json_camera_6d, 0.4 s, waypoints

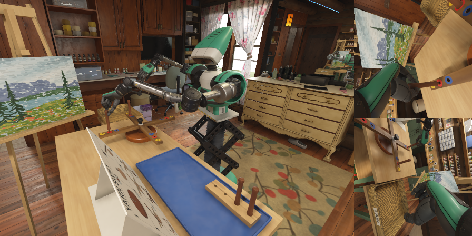R -268 -311 1395, -47 72 50, -38 35 -86, 53, tips 15 13 124, 21 80 126, 4 81 125, -12 81 122, -27 83 109. L -384 -26 940, -34 94 -9, 79 24 -56, 4, tips 15 -33 124, 16 -59 125, 7 -45 63, -10 -43 56, -22 -42 51. Base. Camera 536, 1 -92 -39
{"right": {"position": [-0.268, -0.311, 1.395], "rotation": [0.794, 0.598, -0.108, -0.379, 0.350, -0.857], "gripper": 0.053, "thumb": [0.015, 0.013, 0.124], "index": [0.021, 0.080, 0.126], "middle": [0.004, 0.081, 0.125], "ring": [-0.012, 0.081, 0.122], "little": [-0.027, 0.083, 0.109]}, "left": {"position": [-0.384, -0.026, 0.940], "rotation": [0.506, 0.263, 0.822, 0.792, 0.235, -0.563], "gripper": 0.004, "thumb": [0.015, -0.033, 0.124], "index": [0.016, -0.059, 0.125], "middle": [0.007, -0.045, 0.063], "ring": [-0.010, -0.043, 0.056], "little": [-0.022, -0.042, 0.051]}, "base": [0.000, 0.000, 0.000]}

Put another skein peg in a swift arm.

{"right": {"position": [-0.268, -0.311, 1.395], "rotation": [0.794, 0.598, -0.108, -0.379, 0.350, -0.857], "gripper": 0.053, "thumb": [0.015, 0.012, 0.124], "index": [0.021, 0.080, 0.126], "middle": [0.004, 0.081, 0.125], "ring": [-0.012, 0.081, 0.122], "little": [-0.027, 0.082, 0.109]}, "left": {"position": [-0.384, -0.018, 0.944], "rotation": [0.506, 0.263, 0.822, 0.792, 0.235, -0.563], "gripper": 0.000, "thumb": [0.016, -0.040, 0.122], "index": [0.017, -0.053, 0.123], "middle": [0.007, -0.045, 0.063], "ring": [-0.010, -0.044, 0.055], "little": [-0.021, -0.041, 0.051]}, "base": [0.000, 0.000, 0.000]}
